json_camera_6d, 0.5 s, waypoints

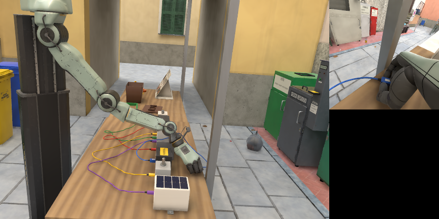R 166 320 1385, 30 85 44, 46 28 -84, 5, tips 23 38 128, 24 72 131, 8 52 89, -14 48 80. Base. Camera 697, 7 -95 -29
{"arm": {"position": [0.166, 0.320, 1.385], "rotation": [0.836, -0.456, 0.304, 0.458, 0.278, -0.845], "gripper": 0.005, "thumb": [0.023, 0.038, 0.128], "index": [0.024, 0.072, 0.131], "middle": [0.008, 0.052, 0.089], "ring": [-0.014, 0.048, 0.080]}, "base": [0.000, 0.000, 0.000]}

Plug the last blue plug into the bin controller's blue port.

{"arm": {"position": [0.165, 0.322, 1.386], "rotation": [0.837, -0.454, 0.305, 0.458, 0.277, -0.844], "gripper": 0.001, "thumb": [0.023, 0.039, 0.127], "index": [0.025, 0.068, 0.129], "middle": [0.008, 0.052, 0.082], "ring": [-0.014, 0.048, 0.073]}, "base": [0.000, 0.000, 0.001]}
